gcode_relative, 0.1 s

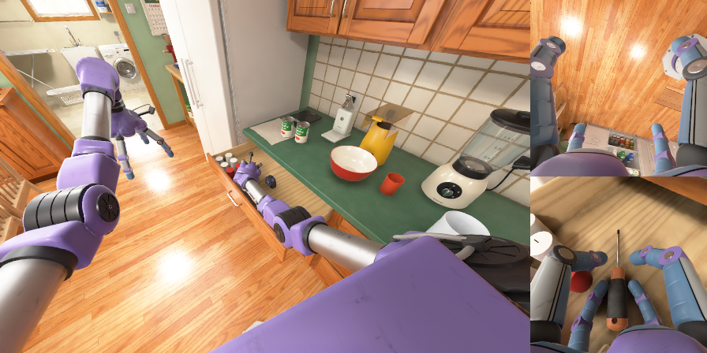R 880 -274 40, 72 -38 -59, -70 -34 -63, 55, tips 0 -38 179, 37 0 178, 1 37 178, -38 0 179. L 779 203 374, -1 7 -100, -17 -98 -7, 195, tips 0 110 179, 110 0 179, 0 -110 179, -110 0 179. Camera 95 -32 791, 66 -28 -70, -39 -92 0

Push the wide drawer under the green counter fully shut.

T1 G91 G1 X-0.7 Y1.4 Z13.8 A0.2 B0.0 C-0.2 S56.3
